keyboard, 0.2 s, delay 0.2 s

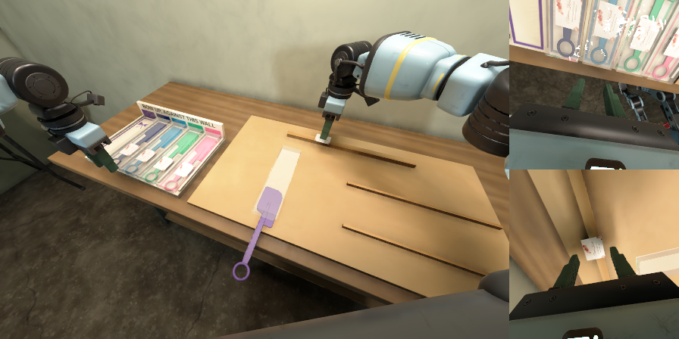R 233 372 496, 0 100 0, -43 -1 -90, 57. L -382 352 324, 0 100 0, 92 0 -40, 36. Base. Head -8 49. Camera 437, 0 75 66, 100 0 0

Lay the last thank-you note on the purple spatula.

R> f9 w1 x5
